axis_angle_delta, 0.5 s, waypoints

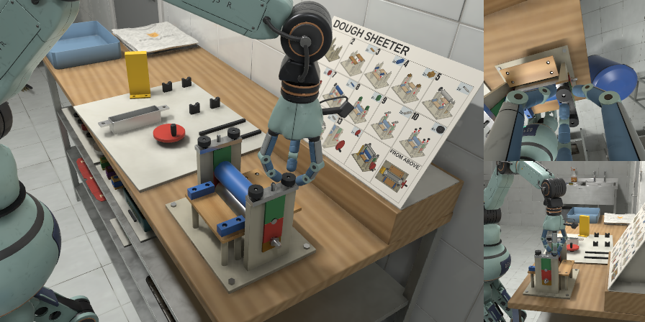R 437 -367 212, -1 1 -100, -71 -70 0, 30, tips 0 -23 146, 20 12 146, -20 11 146. Base. Camera 16 -847 660, 46 69 -56, 84 -54 2

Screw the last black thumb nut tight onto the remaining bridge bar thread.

position: 0.0 0.0 0.0; rotation: 0.01 0.00 1.00 67.7; gripper: 3.0; thumb: 0.0 0.0 0.0; index: 0.0 0.0 0.0; middle: 0.0 0.0 0.0
base: 0.0 0.0 0.0
